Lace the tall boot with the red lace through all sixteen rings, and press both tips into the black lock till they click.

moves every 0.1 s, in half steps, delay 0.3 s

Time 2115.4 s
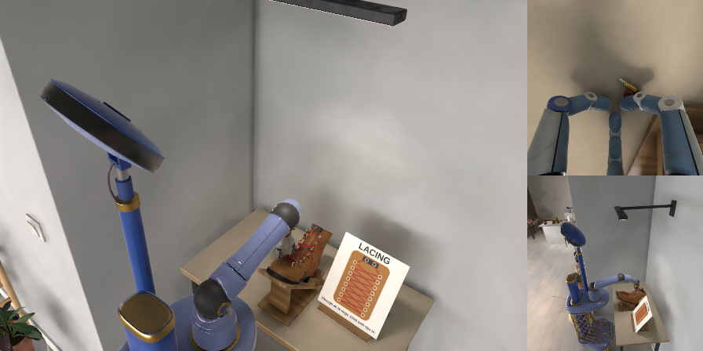C536 R528845580501600501551500414016t500484633i514508633m486508632e521734516

Rt500510495
Rt500510495
Rt500510494
Rt500509494
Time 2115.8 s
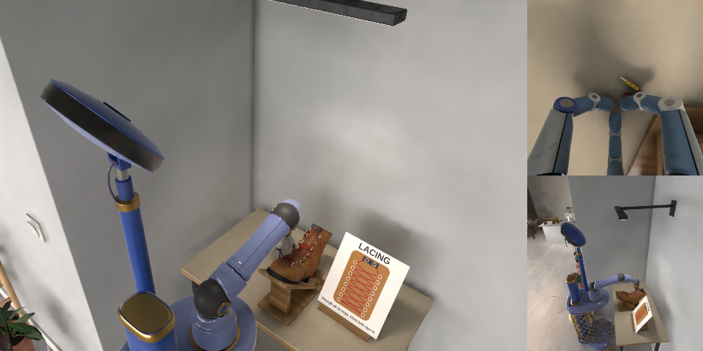C536 R528845580501600501551500414011t500491633i514508633m486508632e521734516

Rt500509493
Rt500509493
Rt500508493
Rt500508492
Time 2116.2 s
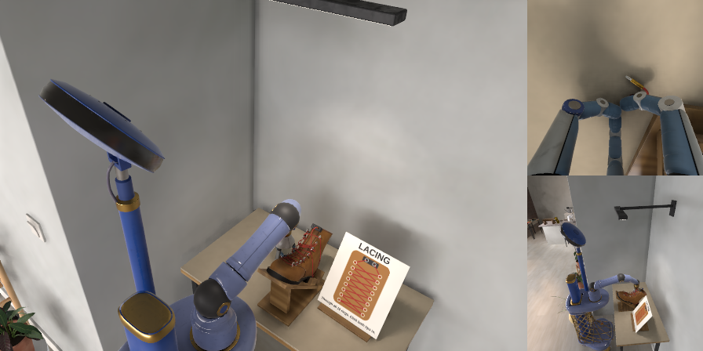C536 R528845580501600501551500414007t500503625i514508633m486508632e521734516

Rt500508492
Rt500507492
Rt500507492
Rt500507491
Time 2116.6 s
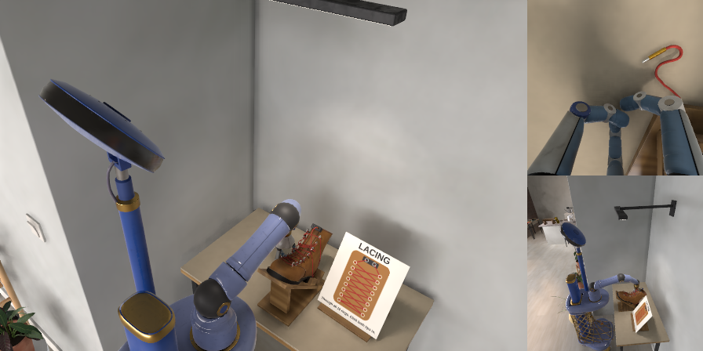C536 R528845580501600501551500414015t500515615i514508633m486508632e521734516

Rt500506492
Rt500506492
Rt500505493
hold
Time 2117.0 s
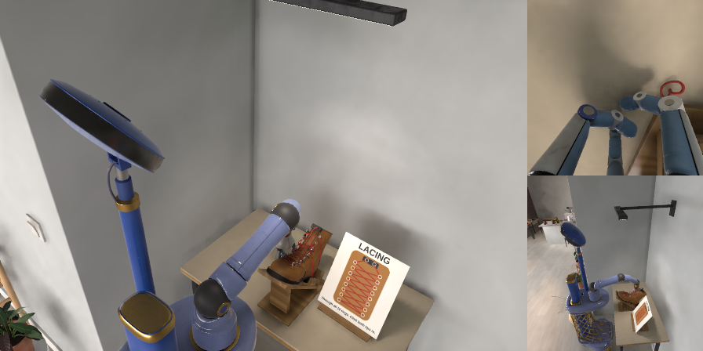C536 R528845580501600501551500414020t500523605i514508633m486508632e521734516

hold
Rt500501499
Rt500501500
Rt500501501
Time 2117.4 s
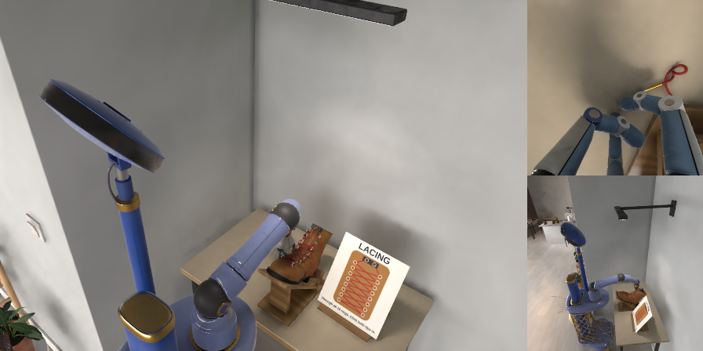C536 R528845580501600501551500414023t500527599i514508633m486508632e521734516

hold
Rt500499498
Rt500499499
Rt500499499
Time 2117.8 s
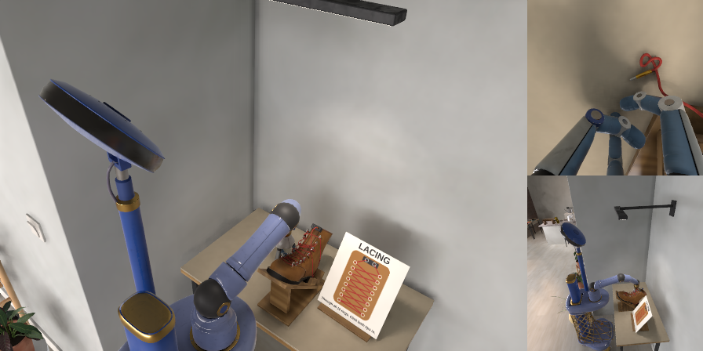C536 R528845580501600501551500414024t500528600i514508633m486508632e521734516

Rt500500499
Rt500500499
hold
Rt500500501
